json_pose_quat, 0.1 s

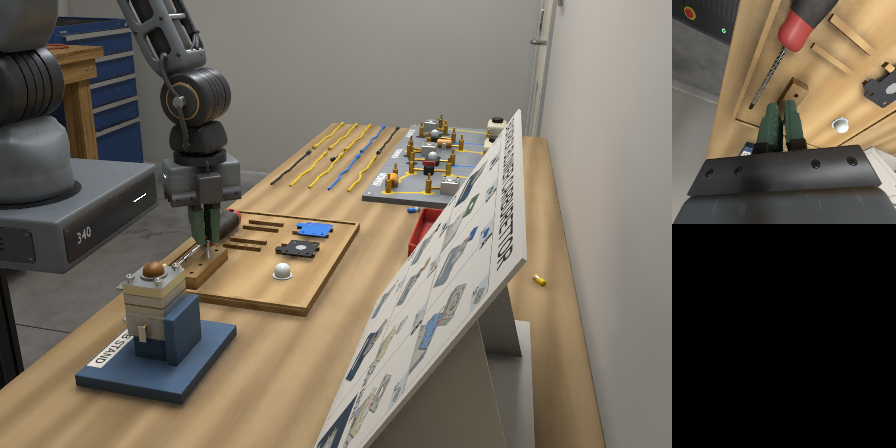R 366 -43 882, 0 -1 -100, 80 60 0, 8. Base. Camera 707 -832 1221, -18 92 -36, 98 20 1
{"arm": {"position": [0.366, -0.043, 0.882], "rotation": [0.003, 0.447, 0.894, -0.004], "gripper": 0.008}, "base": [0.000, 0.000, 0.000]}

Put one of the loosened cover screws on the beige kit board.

{"arm": {"position": [0.366, -0.043, 0.881], "gripper": 0.006}}
